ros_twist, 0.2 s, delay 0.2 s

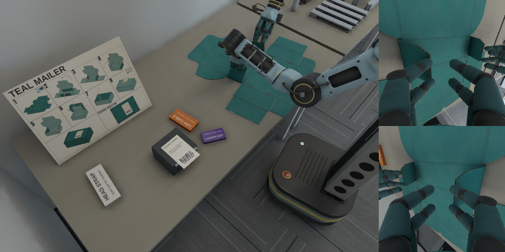R 534 -91 850, 0 60 -80, 1 -80 -60, 23, tips 19 -19 131, 19 20 131, -19 20 131, -19 -19 131. L 534 77 846, 1 -60 -80, 1 -80 60, 26, tips 19 20 131, 19 -23 132, -19 -20 131, -19 20 131. Base. Camera 221 946 1619, 33 -48 -81, -83 -56 -1

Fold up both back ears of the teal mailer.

right_twist: {linear: {x: -0.082, y: 0.023, z: -0.018}, angular: {x: -0.25, y: -0.41, z: 0.50}}
right_gripper: {position: 0.028}
right_thumb: {thumb_x: 0.000, thumb_y: -0.005, thumb_z: 0.000}
right_index: {index_x: 0.000, index_y: 0.000, index_z: 0.000}
right_middle: {middle_x: 0.000, middle_y: 0.000, middle_z: 0.000}
right_ring: {ring_x: 0.000, ring_y: -0.008, ring_z: 0.000}
left_twist: {linear: {x: 0.026, y: 0.024, z: -0.024}, angular: {x: 0.65, y: -0.04, z: 0.01}}
left_gripper: {position: 0.028}
left_thumb: {thumb_x: 0.000, thumb_y: 0.000, thumb_z: 0.000}
left_index: {index_x: 0.000, index_y: 0.000, index_z: 0.000}
left_middle: {middle_x: 0.000, middle_y: 0.000, middle_z: 0.000}
left_ring: {ring_x: 0.000, ring_y: 0.000, ring_z: 0.000}
cmd_vel: {linear: {x: 0.000, y: 0.000}, angular: {z: 0.00}}
